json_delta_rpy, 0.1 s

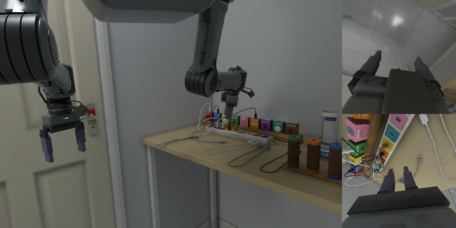R 381 -502 134, 37 -5 -93, -82 46 -35, 27. L 160 242 143, -1 0 -100, 50 -87 0, 94. Base. Camera -629 213 375, 91 -37 -18, -39 -92 -6

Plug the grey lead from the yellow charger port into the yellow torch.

{"right": {"position": {"x": 0.2, "y": 8.7, "z": -1.0}, "rotation": {"roll": -3.3, "pitch": 1.9, "yaw": 0.2}}}
